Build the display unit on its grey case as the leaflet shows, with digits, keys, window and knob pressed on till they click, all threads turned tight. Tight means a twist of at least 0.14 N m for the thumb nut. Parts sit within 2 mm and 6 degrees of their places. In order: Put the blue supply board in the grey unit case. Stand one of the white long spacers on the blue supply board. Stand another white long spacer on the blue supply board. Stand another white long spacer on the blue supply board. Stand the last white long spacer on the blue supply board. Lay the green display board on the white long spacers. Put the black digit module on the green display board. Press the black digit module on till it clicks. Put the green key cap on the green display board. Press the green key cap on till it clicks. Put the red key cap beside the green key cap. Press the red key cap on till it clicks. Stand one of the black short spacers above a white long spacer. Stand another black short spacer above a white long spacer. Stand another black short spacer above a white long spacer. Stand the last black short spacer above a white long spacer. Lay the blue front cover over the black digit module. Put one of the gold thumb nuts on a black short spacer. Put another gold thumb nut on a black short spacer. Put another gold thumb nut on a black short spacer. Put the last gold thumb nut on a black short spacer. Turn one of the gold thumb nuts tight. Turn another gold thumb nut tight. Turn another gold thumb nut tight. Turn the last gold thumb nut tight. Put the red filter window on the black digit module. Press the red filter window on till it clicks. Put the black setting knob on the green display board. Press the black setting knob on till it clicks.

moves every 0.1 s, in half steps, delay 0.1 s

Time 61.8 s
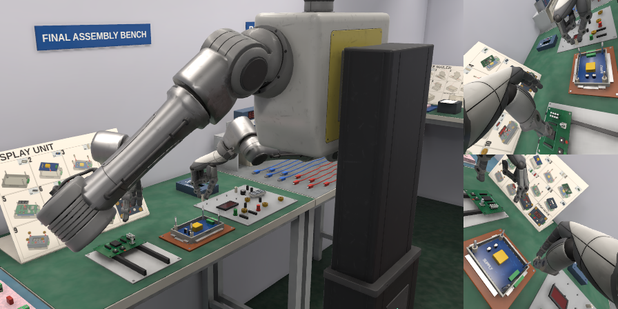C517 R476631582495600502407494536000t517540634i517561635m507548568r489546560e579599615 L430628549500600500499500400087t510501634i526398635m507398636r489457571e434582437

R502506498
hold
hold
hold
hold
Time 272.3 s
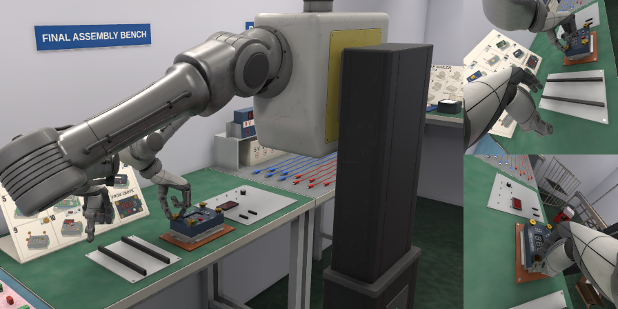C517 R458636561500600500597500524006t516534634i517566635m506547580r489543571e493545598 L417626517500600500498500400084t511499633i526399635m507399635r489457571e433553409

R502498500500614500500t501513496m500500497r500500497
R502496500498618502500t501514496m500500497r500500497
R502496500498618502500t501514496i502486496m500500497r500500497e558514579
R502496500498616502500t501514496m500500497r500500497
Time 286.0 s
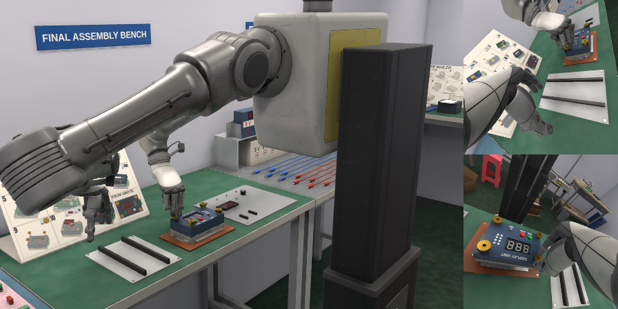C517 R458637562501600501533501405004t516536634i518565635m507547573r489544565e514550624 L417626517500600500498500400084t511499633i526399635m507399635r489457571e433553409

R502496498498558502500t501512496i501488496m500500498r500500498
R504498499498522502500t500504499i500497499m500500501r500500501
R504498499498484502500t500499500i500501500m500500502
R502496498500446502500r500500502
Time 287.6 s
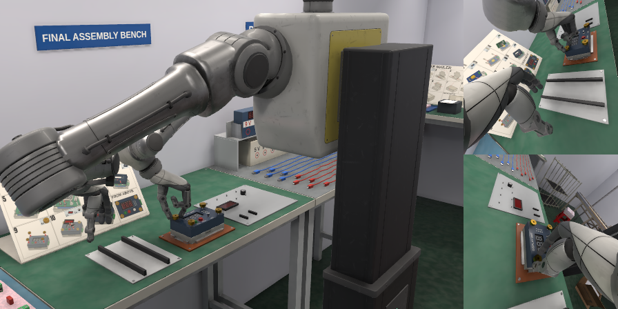C517 R458636561500600500596500528007t516534634i517567636m507547580r489543571e493546598 L417626517500600500498500400084t511499633i526399635m507399635r489457571e433553409

R502500500500558500500t501516495i502486495m500500496r500500497e513510516
R502498500500540500500t502519493i503482493r500500497
R502498500t502519494i503484494m500500497r500500497
Rt502519494i503483494m500500497r500500497
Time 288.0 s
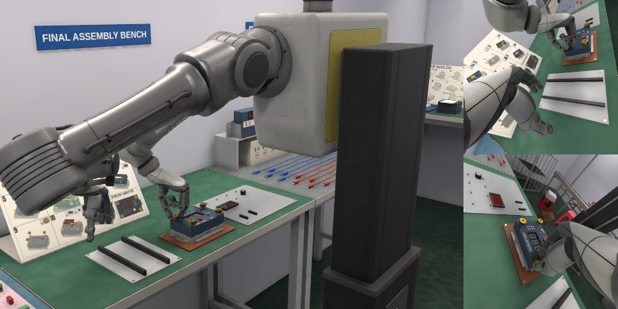C517 R458637562501600500600499498004t516536634i517565635m507547577r489543568e496547601 L417626517500600500498500400084t511499633i526399635m507399635r489457571e433553409

Rt502519494m500500497r500500497
R504498501500502502500t503525491i503478491m500500497r500500497
R504498501500508502500t505539481i506464481m500500497r500501497
R504500501500518500500t507546474i508457474m500500497
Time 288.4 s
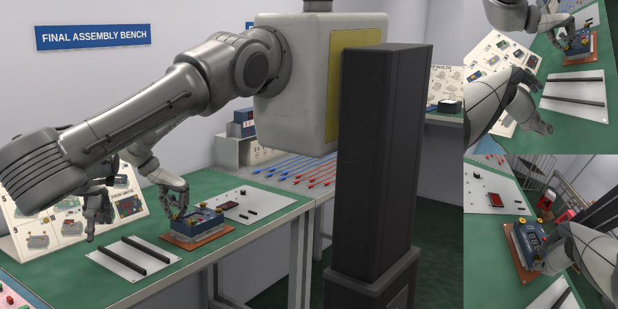C517 R458637561500600500600500496003t516537634i519565635m507547573r489544564e496547602 L417626517500600500498500400084t511499633i526399635m507399635r489457571e433553409

R502500500500532500500t507546473i508457473m500500497r500501498
R502498500500544500500t507546473m500500497r500501498
R504498501500552500500t506545474m500501498
R504498501500556500500t506545475m500501498r500501499e521508530
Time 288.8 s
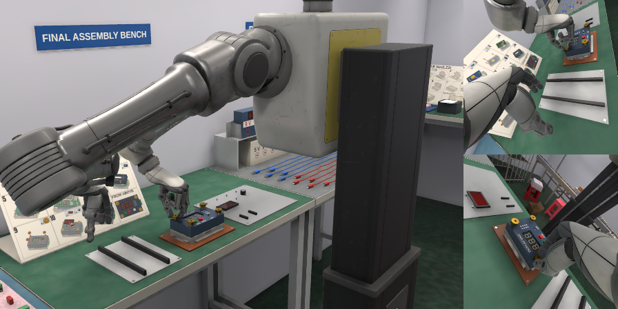C517 R458637561500600501596500473002t517538634i517565635m507548569r489545561e498549604 L417626517500600500498500400084t511499633i526399635m507399635r489457571e433553409

R504498499498560502500t506544475r500501499
R504498499498560502500t506545474e530504541
R504498499500560502500t506545474
R504498501500558500500t506545474
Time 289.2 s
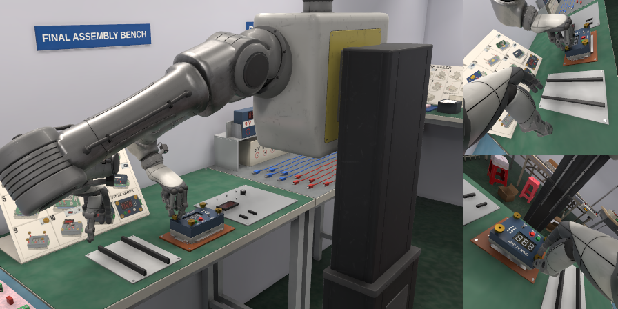C517 R458637561500600501573500432003t516538634i517565635m507548568r489546560e505550614 L417626517500600500498500400084t511499633i526399635m507399635r489457571e433553409

R504498501498556500500t506545474
R502498498498550502500t506545474
R504498499500538502500t507545474e522500524
R504498499500526502500t507545474
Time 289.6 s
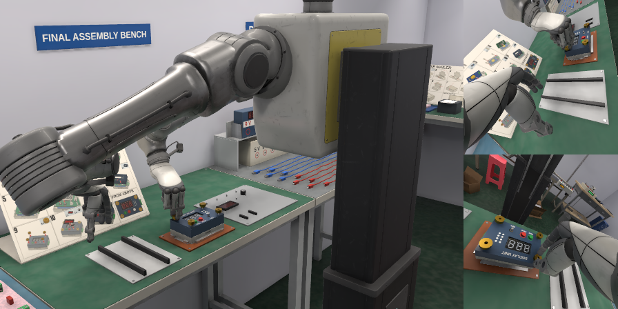C517 R458637562500600500549500413003t516537634i518565635m507548568r489546560e510551620 L417626517500600500498500400084t511499633i526399635m507399635r489457571e433553409

Rt507545474
Rt507545474
R502498498498502500500t507545474
Rt507545474
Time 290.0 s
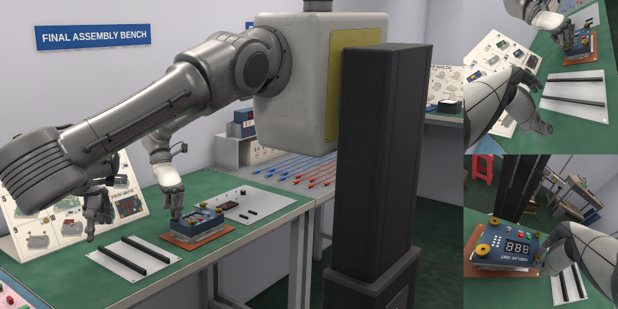C517 R458637562500600500542500409003t516537634i518565635m507548568r489546560e513551623 L417626517500600500498500400084t511499633i526399635m507399635r489457571e433553409

Rt507545474
Rt504534484i505467483
Rt501510497i501490497
Rt500500499i500501500
Rt500500499i499501500
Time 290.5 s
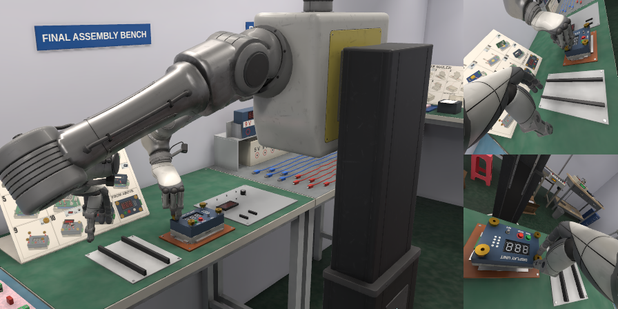C517 R458637561500600500542500409004t516536634i519565635m507548568r489546560e513551623 L417626517500600500498500400084t511499633i526399635m507399635r489457571e433553409

Rt500501500i499501500
Rt500501500i500501500
Rt500499500i500503500
hold
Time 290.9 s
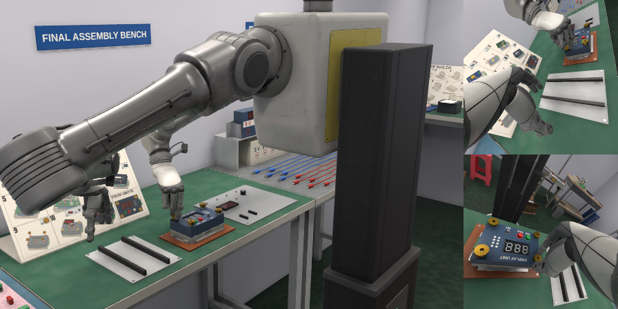C517 R458637561500600500541500409008t516534634i518568635m507548568r489546560e513551623 L417626517500600500498500400084t511499633i526399635m507399635r489457571e433553409

Rt500499499
Ri500499500
Ri500498500
R504498501500496500500t500498501i500499500m500499502r500499502
R504498501502486500500t499497501i499501500m500499506r500499506
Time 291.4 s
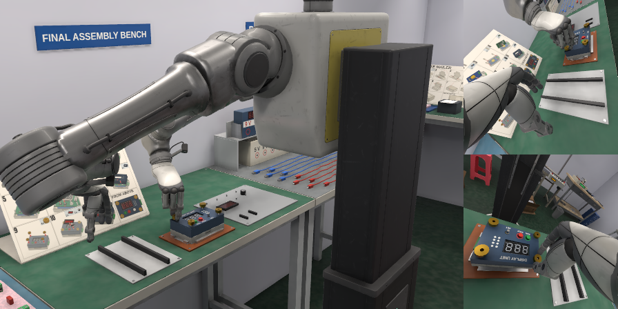C517 R458637561500600500542500409010t516532633i518569635m507548568r489546561e513551623 L417626517500600500498500400084t511499633i526399635m507399635r489457571e433553409

R502496500502470500500t500498501m500499506r500497507
R502496500500442500500m500500505r500498507
R502498498500416500500i499501500r500499505e444492436
R504498499500402500500m500500502
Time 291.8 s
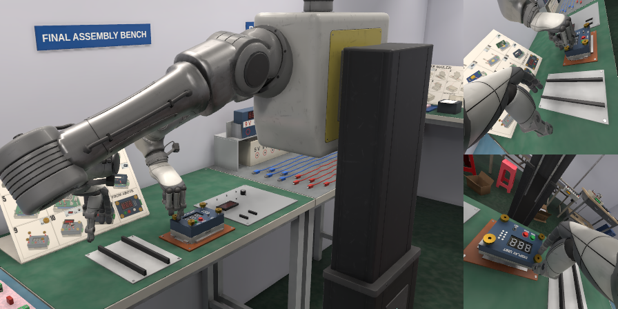C517 R458636562500600500567500425012t515530634i517570635m507547574r489543569e509551618 L417626517500600500498500400084t511499633i526399635m507399635r489457571e433553409

R502498498502404500500t501503500i500498500m499500505r500500502
R504500501502420500500t501506500i500495500e457490440
R504500501502444500500
R504498503502470500500t501505500i501495500
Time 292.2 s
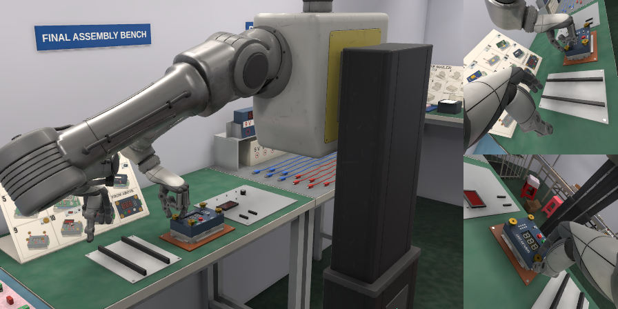C517 R458637561500600500597500477007t516534634i517568636m506547579r489543571e499549606 L417626516500600500498500400084t511499633i526399635m507399635r489457571e433553409

Rt500501500i500498500m500500501
Rt501506498i501494498m501500500r500500499
Rt501511496i501489496m500500497r500500497
R502500498500502500500t502520493i503481493
R502500498500510500500t504533485i506468484m500500496r500500497
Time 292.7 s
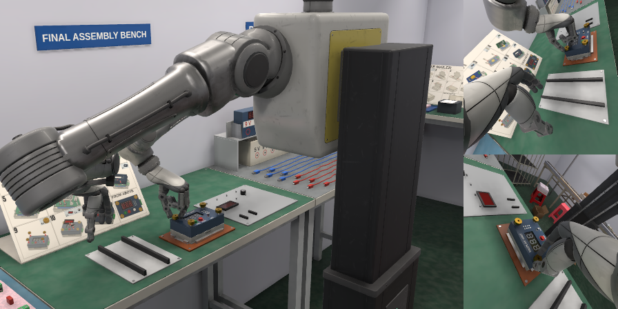C517 R458637562500600500599500485005t516536634i517566635m507547579r489543570e497548604 L417626517500600500498500400084t511499633i526399635m507399635r489457571e433553409

R504498501500518500500t506545475i509457474m500500497r500500497
R504498501500530500500t506545474i509457473m500500497r500500497
R504498501500538500500t506545474m500500497r500500497
R502498500500544500500t506545474m500500497r500501497
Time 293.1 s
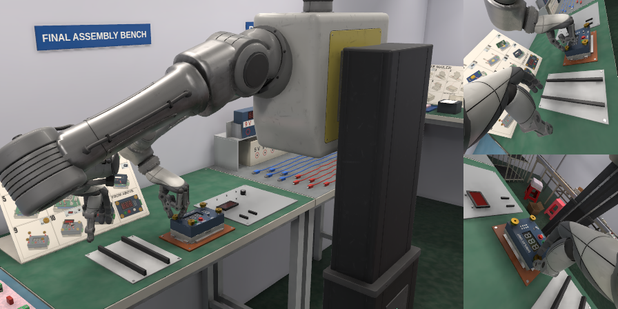C517 R458637561500600500595500470003t516537634i518565635m507547574r489543566e499549606 L417626517500600500498500400084t511499633i526399635m507399635r489457571e433553409

R504498501500542500500t506545474m500500497r500501497
R504498501500534502500t506545474m500500497r500501497e515502521
R504498501500524502500t506545474m500500497r500501498
R504498501498514500500t507545474m500501497
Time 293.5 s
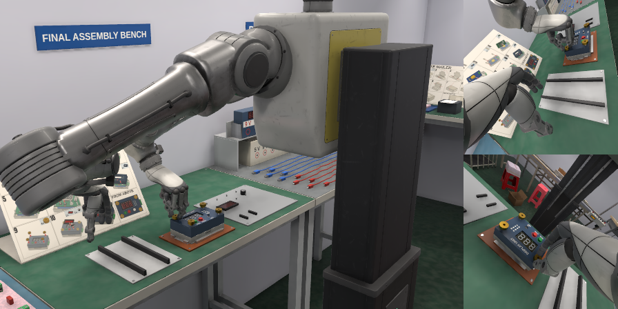C517 R458637561500600501586500449003t516537634i518565635m507548571r489544562e502550610 L417626517500600500498500400084t511499633i526399635m507399635r489457571e433553409

Rt507545474r500502499
Rt507545474
Rt507545474
Rt505534484i505468484
Rt501511497i501490497
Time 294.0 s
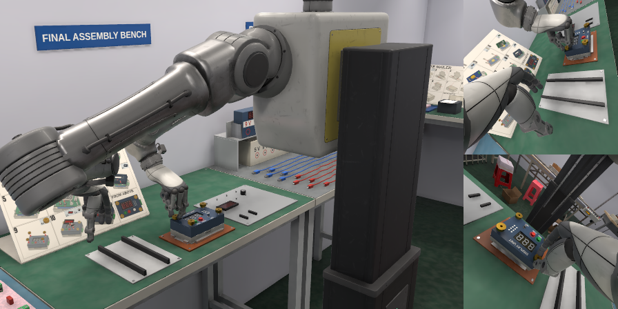C517 R458637561501600500583499444004t516537634i518565635m507549568r489547561e503550611 L417626517500600500498500400084t511499633i526399635m507399635r489457571e433553409

Rt500500499i500501500
R502498500t500500499
Ri500501500
Rt500501500i500501500
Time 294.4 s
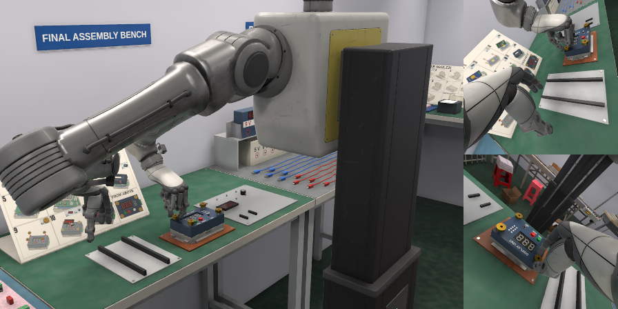C517 R458637562501600500583499444008t516533634i519568635m507549568r489547561e503550611 L417626517500600500498500400084t511499633i526399635m507399635r489457571e433553409

Rt500498500i500502500
Ri500502500
hold
Rt500498500i499501500m500499504r500498504
Rm500498507r500499506
R504496501t499497500i498503500m500498508r500499506
R504484501i499502500m500498505r500499506
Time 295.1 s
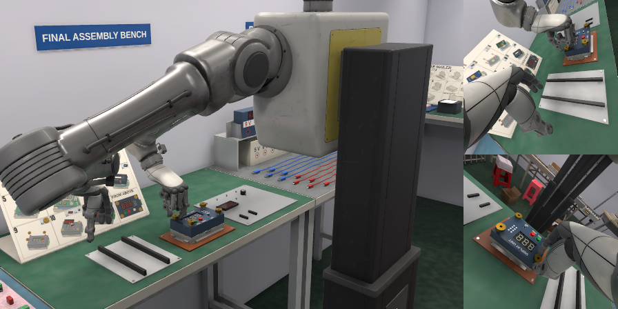C517 R458637561501600500582499443011t515531634i518570635m507547572r489545564e503550611 L417626517500600500498500400084t511499633i526399635m507399635r489457571e433553409

R504472499502498502500m500499503
R509468493502488502500m500500502r500499503
R521470485500474500500t500500501m500501502
R535478473500452498500i499500500e477482478
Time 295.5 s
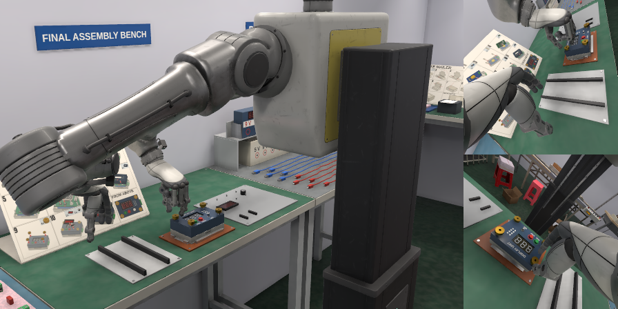C517 R459632561499600500586501448014t515529634i517572635m507545578r489544571e502547612 L417626517500600500498500400084t511499633i526399635m507399635r489457571e433553409

R542486464500438500500m500501502e473484469
R545494461500434500500e472490463
R542500464500438498500
R533504475500454498500
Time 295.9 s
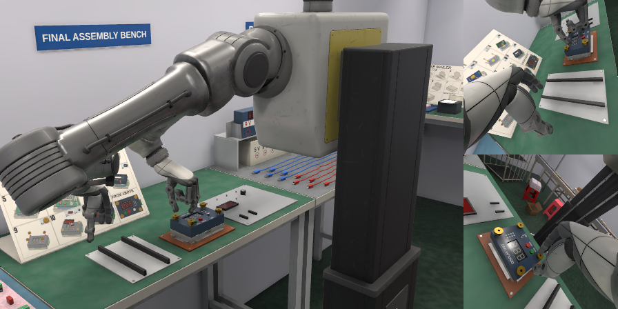C517 R466630554499600500598501483014t515529635i516572635m507546579r489544571e498544608 L417626517500600500498500400084t511499633i526399635m507399635r489457571e433553409

R523508486500472500500
R511506494500486500500
hold
hold
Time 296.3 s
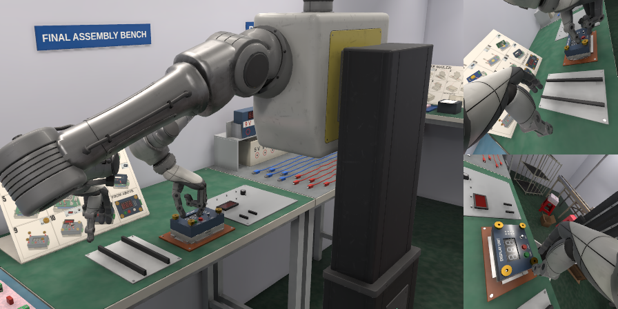C517 R471631551500600500600500507014t515529635i516572635m507546580r489544571e496545604 L417626517500600500498500400084t511499633i526399635m507399635r489457571e433553409

R504498499
hold
hold
hold
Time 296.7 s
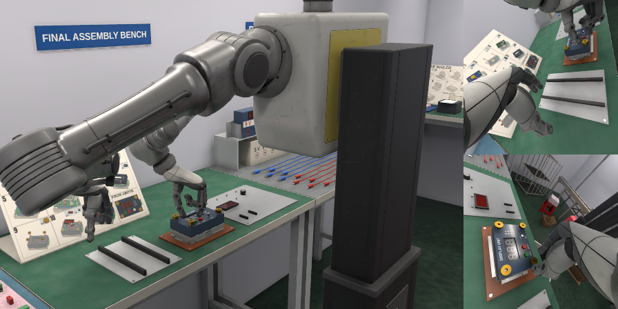C517 R471631550500600500600500507014t515529635i516572635m507546580r489544571e496545604 L417626517500600500498500400084t511499633i526399635m507399635r489457571e433553409

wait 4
R502508502
R502518502
R502524500
R502520500t500503500i500498500
R502512500t501506500i500495500
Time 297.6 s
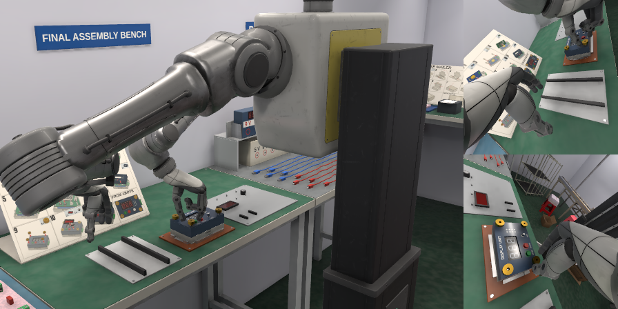C517 R470635551500600500600500507014t515529635i516572635m507546580r489544571e496548603 L417626517500600500498500400084t511499633i526399635m507399635r489457571e433553409

Rt501506500
Rt501506500i501495500
Rt501505500i501495500
Rt500502499i500499499
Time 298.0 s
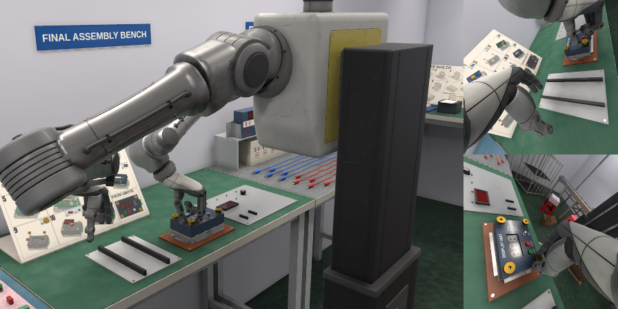C517 R470636551500600500600500507006t516535635i517567636m507547580r489544571e497548603 L417626517500600500498500400084t511499633i526399635m507399635r489457571e433553409

Rt500506498i500495498
Rt501510497i501491497m500500497r500500497
Rt501512496i502488497
Rt501512496i502489497m500500496r500500497
Rt501512497m500500497r500500497
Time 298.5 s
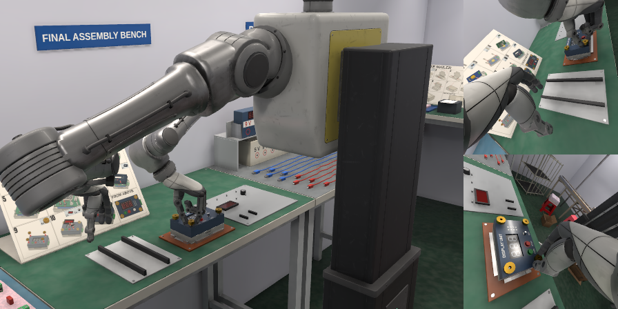C517 R470636551500600500600500507004t516536634i517566635m507547577r489544568e497548603 L417626517500600500498500400084t511499633i526399635m507399635r489457571e433553409

Rt501511497m500500497r500500497
Rt501511497m500500497r500500497
R504498501500502500500t501513496i502488496m500500497r500501497
R504498501500512500500t501514496i502487496m500500497r500501497
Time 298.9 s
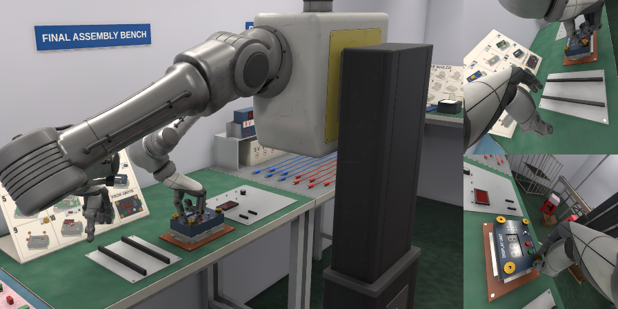C517 R470636551500600500600500507004t516536634i517566635m507547573r489544564e497548603 L417626517500600500498500400084t511499633i526399635m507399635r489457571e433553409

R502498500500526502500t502514495m500500497r500501497
R502498500500550502500t501514495m500500497r500501498e518506527
R502498500500568500500t501514495m500501497
R502498500498568500500t501514496r499502499
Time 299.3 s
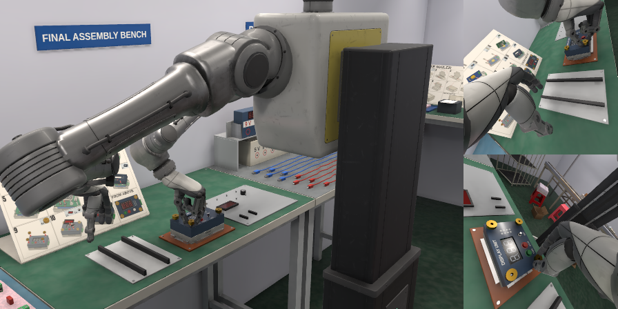C517 R470636551500600500598500481004t516537634i517566635m507547569r489545561e499549606 L417626517500600500498500400084t511499633i526399635m507399635r489457571e433553409

R504498501498554500500t501510497i501490497r500501499
R504496501500518500500t500503499i500496499m500500501r500499500
R502496500500478500500t500499500i500501500m500499501e487492484
R502496498500434502500
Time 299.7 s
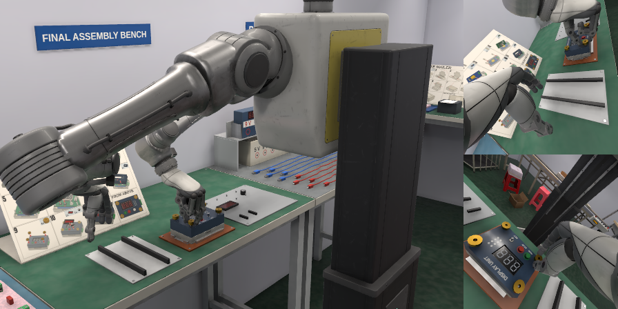C517 R471636551500600500592500460006t516535634i517567636m507548569r489545561e503550611 L417626517500600500498500400084t511499633i526399635m507399635r489457571e433553409

R502496498500402502500i500501500e452480437
R504498499500386500500t500499500
R504500501502388500500t500503499i500497499m499500511r500498511
R504500501502406500500t501508498i501492498m499500510r500499509e469478452
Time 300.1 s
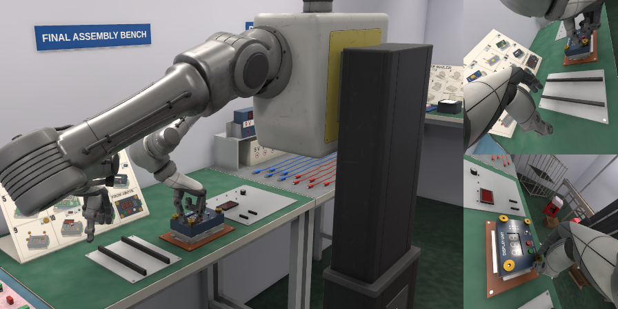C517 R470636551500600499597500522007t516534634i517568636m507547569r489545561e496547602 L417626516500600500498500400084t511499633i526399635m507399635r489457571e433553409

R504498501502434500500t501513496i501487496m500501503r500500503
R504498501502480500500t501514496i502486496m500500497r500500497
R504498501500524500500t501514496r500500497
R502498502500566500500t501514496m500500497r500500497
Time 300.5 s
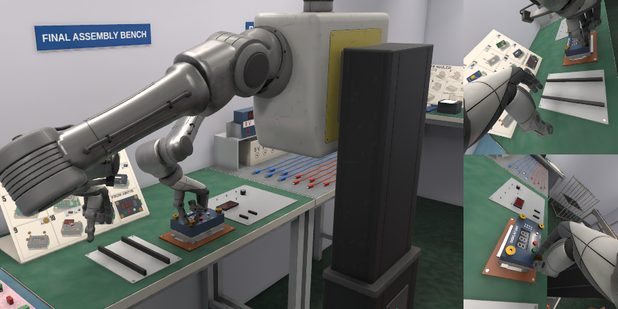C517 R471636551500600500585500553004t516536634i517566635m507547575r489544566e492544596 L417626517500600500498500400084t511499633i526399635m507399635r489457571e433553409

R502498500500596500500t501514496m500500497r500501497
R502498500500612500500t501514496m500500497r500501497e536522553
R502498500500616500500t501514496m500500497r500501497
R502498500498616500500t501514496m500500497
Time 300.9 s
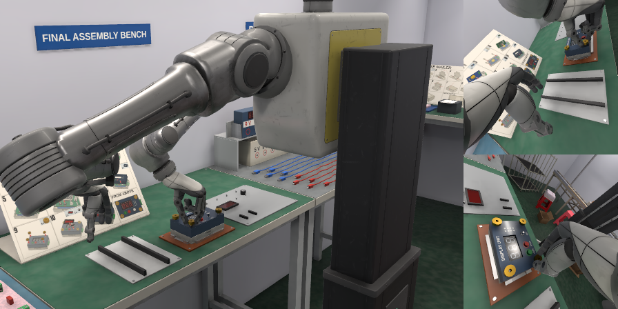C517 R470636551500600501598500479004t516536634i517566635m507547571r489545562e500549607 L417626517500600500498500400084t511499633i526399635m507399635r489457571e433553409

R502498500498616502500t501513496m500501497r500501498e564518578
R502498500498612502500t501513496
R502498500498604500500t501513496m500501499r500502499
R502498500498588500500t501513496
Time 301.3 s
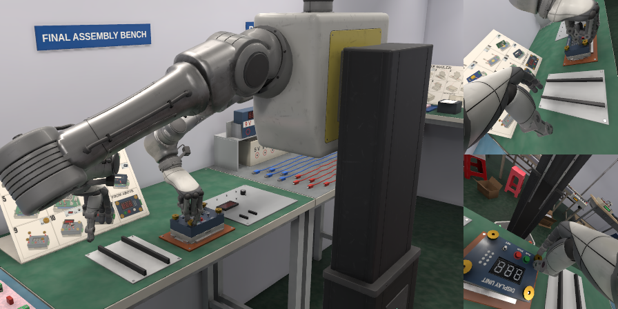C517 R470636551500600501561501421004t516536634i517566635m507548568r489546560e510551619 L417626517500600500498500400084t511499633i526399635m507399635r489457571e433553409

R502498500498566502500t501510497i501490497e548506540
R502498498498526502500t500503499i500497499r500499500
R502498498498486502500t500499500i500501500
R502498498500444502500
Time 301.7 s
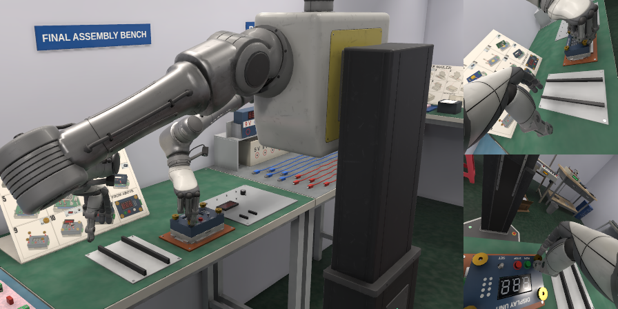C517 R471636551500600500534500406006t516535634i517567635m507548568r489546560e518553627 L417626517500600500498500400084t511499633i526399635m507399635r489457571e433553409

R502496500500414500500i500501500
R502496500500394500500t500499500e421482426
R502496498500384500500t500497500i500502500
R504498499502380500500
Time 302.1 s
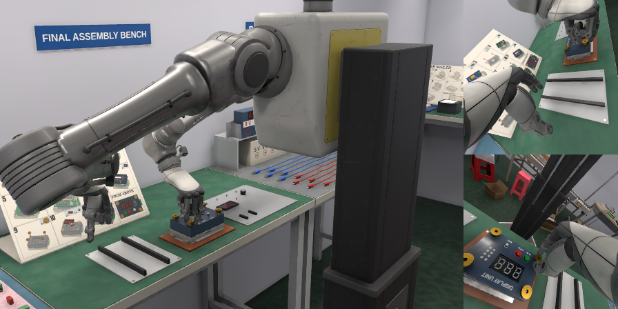C517 R470636551499600499580500440008t516534634i517569636m507548568r489546560e509551618 L417626517500600500498500400084t511499633i526399635m507399635r489457571e433553409

R504498501502378500500m500500501r500500501e437480417
R504498501502378500500t500499500m500499506r500498505
R504498501504382501500t500502500i499498500m500499512r500497511
R504500501504404501500t501505500i500495500
